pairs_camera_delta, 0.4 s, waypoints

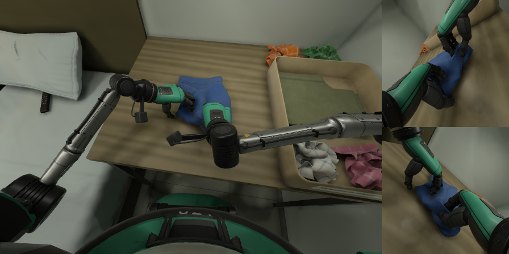R 55 -14 498, 2 25 97, 2 -97 25, 1, tips 19 42 123, 20 60 126, 4 57 125, -13 51 122, -27 52 110. L -36 -54 547, 20 43 88, -92 39 2, 57, tips 15 -11 125, 21 -83 125, 4 -83 125, -12 -83 122, -28 -85 109. Base. Head 2 52. Camera 1253, -1 -49 -87

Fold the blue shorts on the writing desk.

R: position x=+0 y=+0 z=+0 rotation rx=-0.1 ry=-0.1 rz=+0.0 grip=-1 thumb thumb_x=+2 thumb_y=+31 thumb_z=-17 index index_x=+0 index_y=-24 index_z=-10 middle middle_x=+1 middle_y=-10 middle_z=-5 ring ring_x=+1 ring_y=+1 ring_z=+0 little little_x=+0 little_y=+0 little_z=+0 | L: position x=+0 y=+3 z=+4 rotation rx=-0.1 ry=-0.1 rz=+0.1 grip=-2 thumb thumb_x=+0 thumb_y=-2 thumb_z=+0 index index_x=+0 index_y=+1 index_z=+0 middle middle_x=+0 middle_y=+1 middle_z=-1 ring ring_x=+0 ring_y=+4 ring_z=+0 little little_x=+0 little_y=+5 little_z=+0 | base forward=+0 left=+0 turn_left=+0.0
